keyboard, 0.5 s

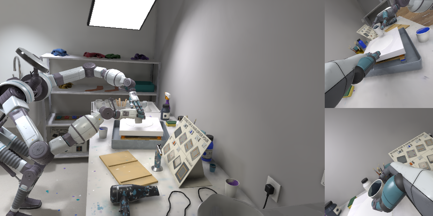R -130 557 1715, 41 41 81, 91 -18 -37, 53, tips 21 20 153, 30 94 154, 6 94 154. L -197 639 2081, 5 100 -3, -55 6 83, 35, tips 73 -128 92, 38 -177 119, 6 -190 126. Base. Camera 1560, 2 27 96, 100 -8 0

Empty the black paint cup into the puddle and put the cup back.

R> r5 k18 l7 x14 middle 0 -1 0
